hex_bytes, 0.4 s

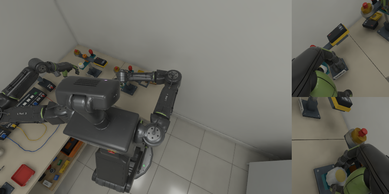R -193 824 573, 0 100 0, -33 0 94, 31, tips 15 22 124, 24 68 125, 6 69 125, -10 43 56, -22 42 51. L -501 719 559, 1 100 0, -51 1 -86, 45, tips 15 -16 124, 24 -77 125, 6 -77 125, -10 -40 66, -22 -39 59. Base. Camera 1017, -1 88 48, 100 1 0

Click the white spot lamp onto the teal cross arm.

8077FD871800800800D438008008008008008008008008008008008008008008008078117F9800800800869800800800800800800800800800800800800800800800800800800
